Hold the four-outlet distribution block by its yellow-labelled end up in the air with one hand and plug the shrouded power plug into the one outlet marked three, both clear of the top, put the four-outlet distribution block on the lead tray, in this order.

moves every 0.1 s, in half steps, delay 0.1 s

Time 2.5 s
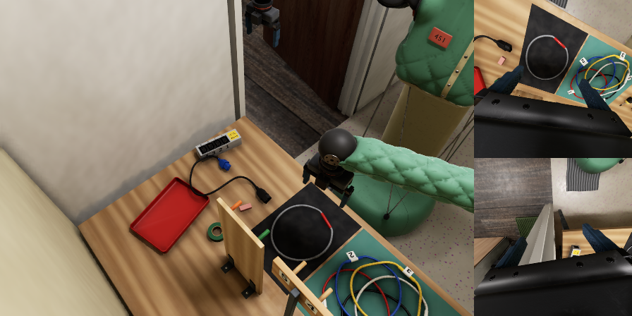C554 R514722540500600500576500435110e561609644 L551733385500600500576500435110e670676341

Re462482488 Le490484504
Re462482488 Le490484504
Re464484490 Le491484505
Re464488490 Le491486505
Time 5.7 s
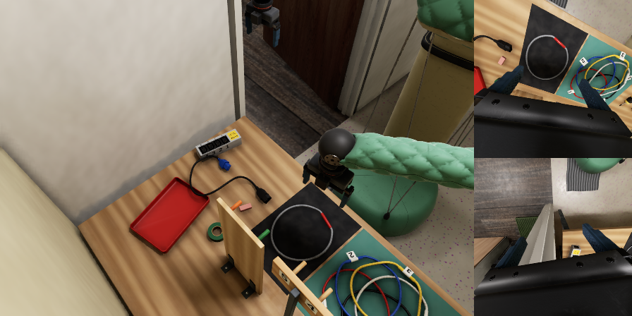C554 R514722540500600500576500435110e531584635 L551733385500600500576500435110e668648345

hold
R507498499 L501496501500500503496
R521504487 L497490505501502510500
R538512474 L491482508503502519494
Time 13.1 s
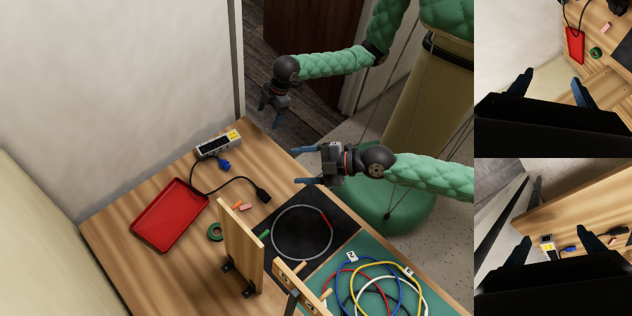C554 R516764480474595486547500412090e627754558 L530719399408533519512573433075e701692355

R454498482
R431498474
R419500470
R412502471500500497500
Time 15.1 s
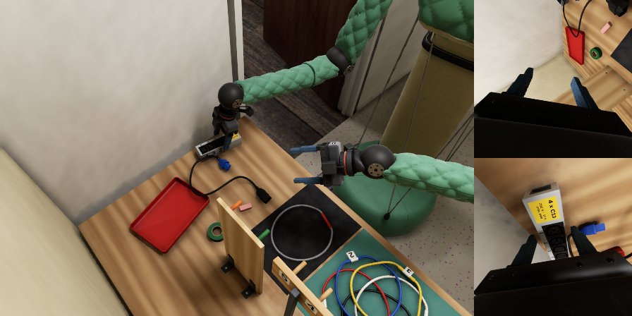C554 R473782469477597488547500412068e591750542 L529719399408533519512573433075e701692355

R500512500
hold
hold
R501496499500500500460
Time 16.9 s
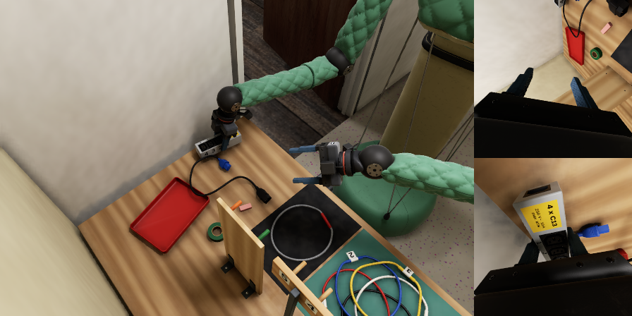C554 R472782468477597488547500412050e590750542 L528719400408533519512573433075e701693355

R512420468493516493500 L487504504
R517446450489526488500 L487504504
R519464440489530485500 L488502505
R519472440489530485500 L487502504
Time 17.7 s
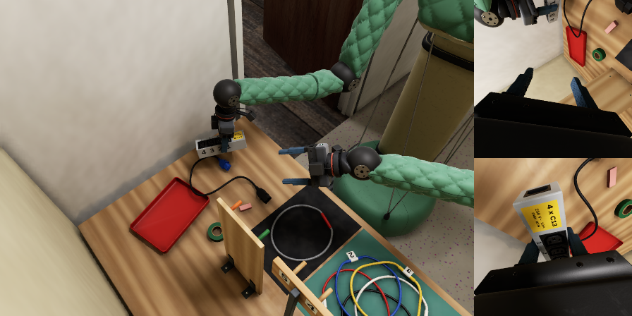C554 R477761449487597481513483402050e591746515 L521722401408533519512573433075e694694357

R517474444488530487500 L487504504
R517474447489530485500 L487504504
R515474451489528485500 L487502506
R514474455489528488500 L487502506
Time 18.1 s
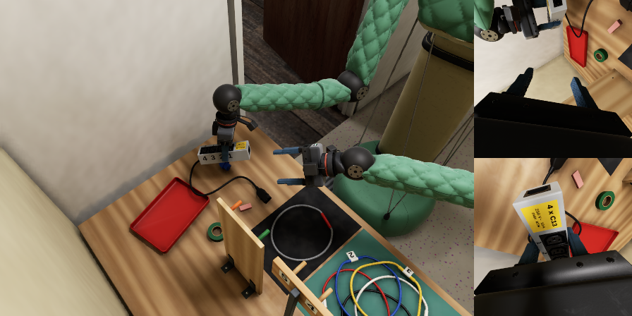C554 R480757436493597475487474404050e595742499 L518723401408533519512573433075e690694358

R512476462489530488500 L486502505
R510476467488530487500 L487502506
R510478469488530487500 L485502508
R509478474488530487500 L486504505
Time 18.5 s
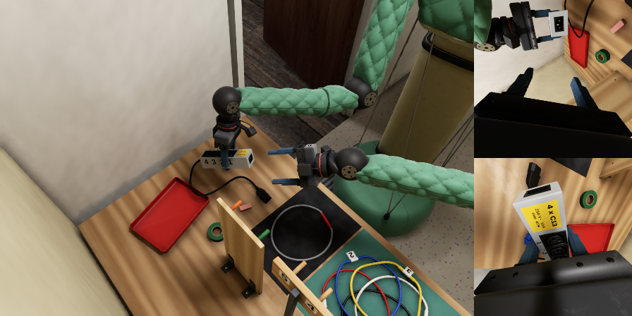C554 R483752427497595468463469412050e598737487 L514724402408533519512573433075e687695360

R507478478489530485500e501480465 L486504505
R507478475491528487500e491488484 L487502506
R507478478488530487500e488494495 L487502506
R507478478488530487500e490496498 L486504505
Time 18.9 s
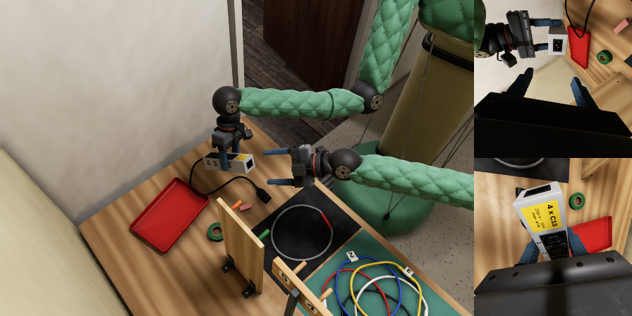C554 R484749421498592461441467426050e601734480 L511725403408533519512573433075e683695361

R507478478488530487500e489496497 L485504508
R506478476488530487500e489498499 L485502508
R507480481489526488500e486500505 L488502505
R504484486492518491500e482502510 L491500502
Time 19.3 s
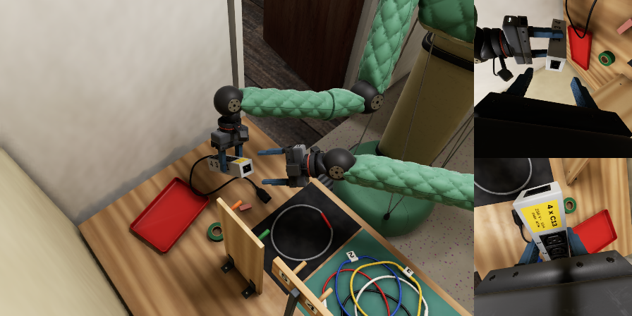C554 R485745415498588453423469445050e601734480 L507727404408533519512573433075e680696363

R503490495496510496500e484500506
Re487498501
R503492500
hold
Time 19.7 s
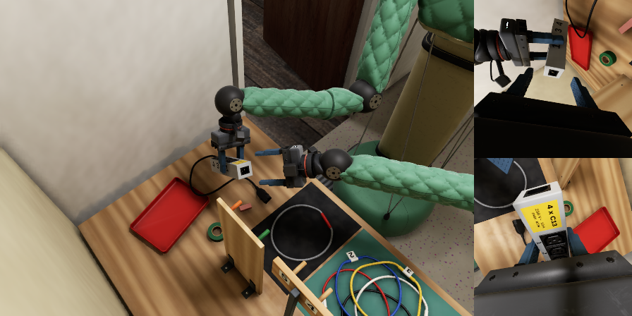C554 R485743413497587451417471453050e600735482 L505727404408533519512573433075e679695363

hold
hold
L464514514500500500487
L427532523501502501500
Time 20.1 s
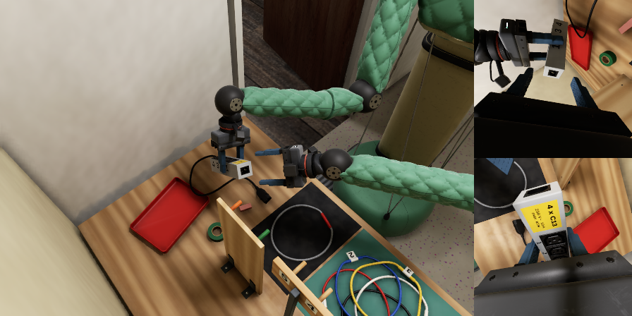C554 R485743413497587451417471453050e600735482 L506727404408533519512573433075e679695363

L421532525
R500498503 L440522517
L465510512
R503494503 L490500504
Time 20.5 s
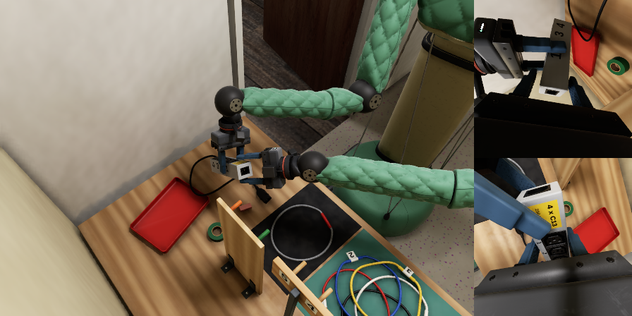C554 R485743413497587451417471453050e600735482 L490734408408532521511574433062e663695370

hold
hold
R503494500 L504498502500500500460
L503498503500500500460
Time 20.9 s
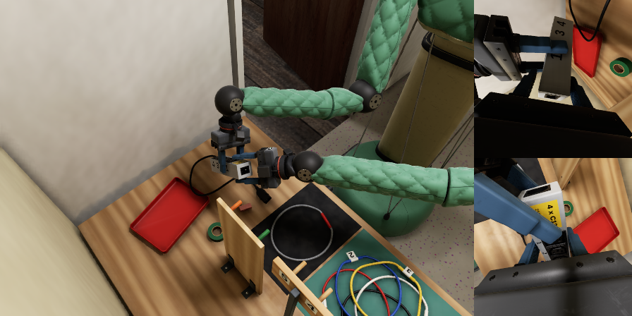C554 R485743413497587450417471453050e600735482 L488734408408532520511573433062e661694371

L501498504500500500460
L503498503500500500460
L503496503500500500490
L504496504500500500490
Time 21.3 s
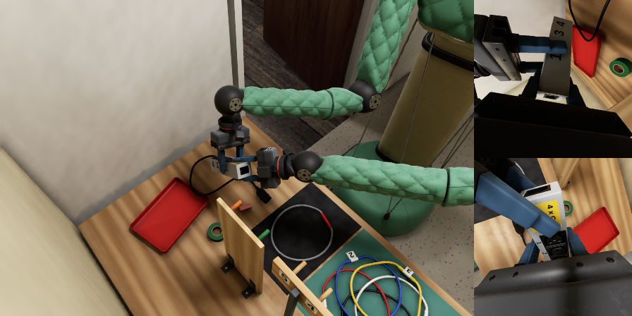C554 R485743413497587450417471453050e600735482 L488735408408532520511573433044e661695371

L504496504500500500490
hold
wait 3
R503496500500500500524
hold
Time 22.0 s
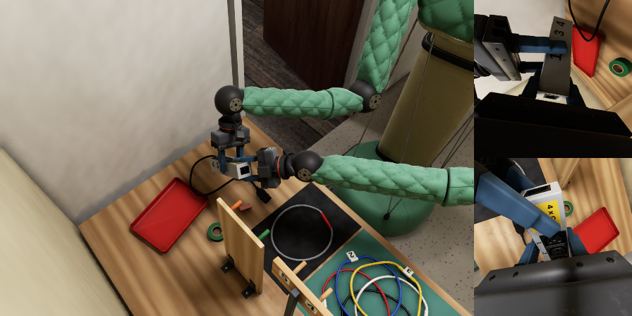C554 R485743413497587450417471453050e600735482 L488735408408533520512573433044e661695371

L503496503
hold
R504488507
R505470517
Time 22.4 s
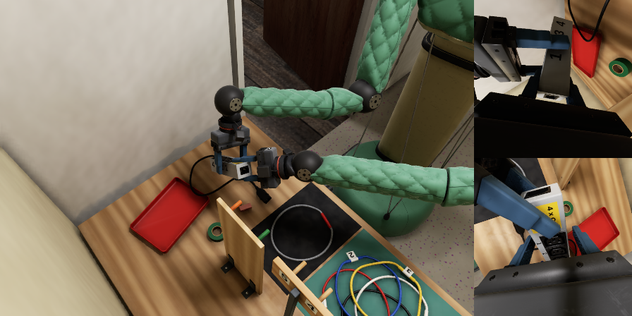C554 R485743413498587450417471453074e600735482 L488735408408533520512573433044e661695371

R503450527
R502438533
R497456532499500496500 L510494496497502500500
R487500525498498489500 L522494486493502498500
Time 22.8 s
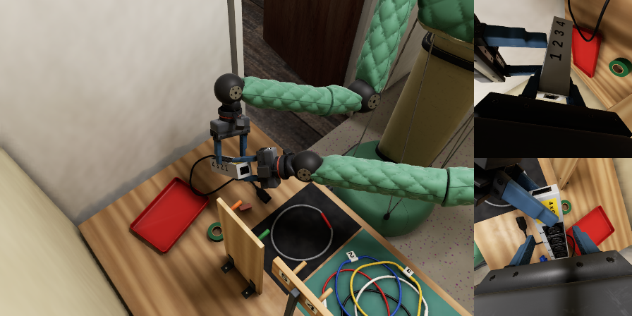C554 R485734419497587450417470453074e599735482 L488735408408533520512573433044e661695371

R482538519498494480500 L534496472492504497500
R486560518497492473500 L546496464488506495500
R504570513497494470500 L550492457485506495500e516428446
R531576505499494472500 L555494459483506496500e517428450
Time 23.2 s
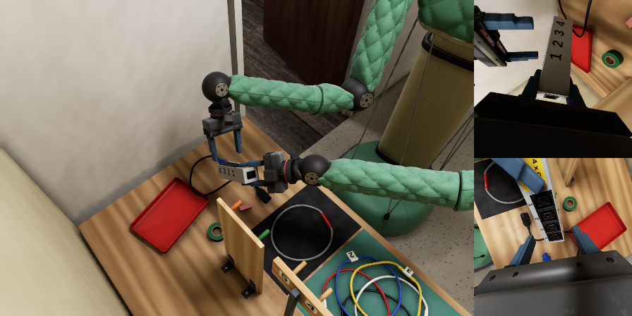C554 R482741423511585449415482450074e592733482 L494735402409537520512567427044e665688363

R551576500497494476497 L556492458482506495500e517426453
R564570496498494480500e521510508 L556490458483506493500e514428458
R570566491498496483485e518524535 L553492455483506493500
R569562490497498484500e506536564 L550494457485508495500
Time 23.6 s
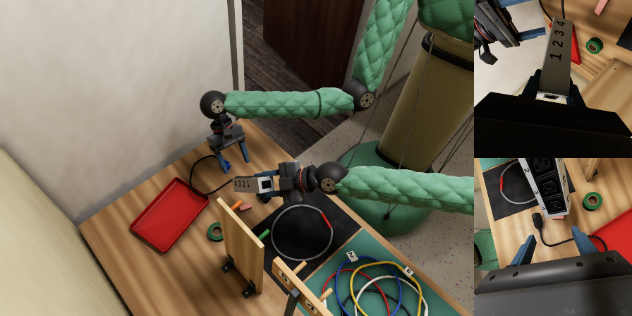C554 R491758423530580448415497447071e596735483 L506734392412544518511556418044e673675353

R561558491498496486493e504530558 L545496463485506495500
R550546493499496487500e504516534 L537496469488504495500
R536528495e497508521 L527496482492504497500
R517512498e494502511
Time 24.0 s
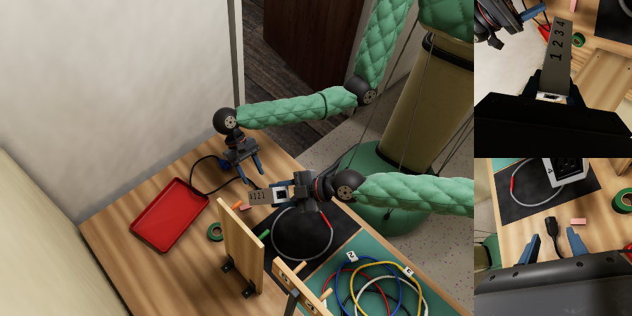C554 R504770420540576448417506445052e600742495 L515734384415549516510546412044e678664346

R504500502499500499500 L504496502
hold
L501496504
R501496501
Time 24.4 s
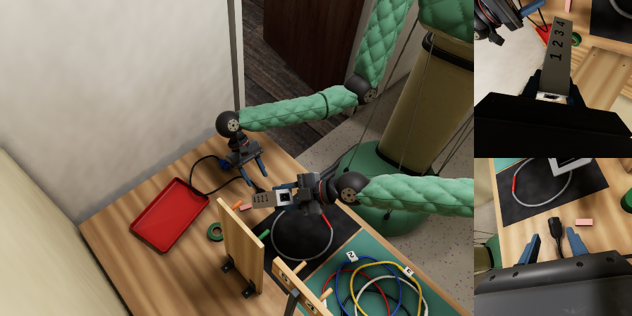C554 R506772420541575448417507444052e601743497 L517734382415550516509545411044e679661345

hold
L503496506
L501498507
hold
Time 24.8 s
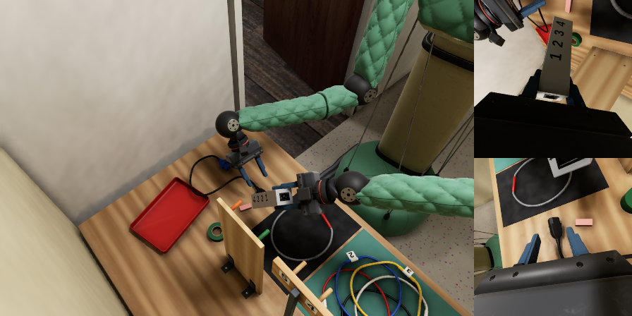C554 R506772420541575448417507444052e601743497 L516734382415550517509545411044e679661345

hold
R501502499501500499497 L503496503
R505532490505500490496
R508560482508500482500
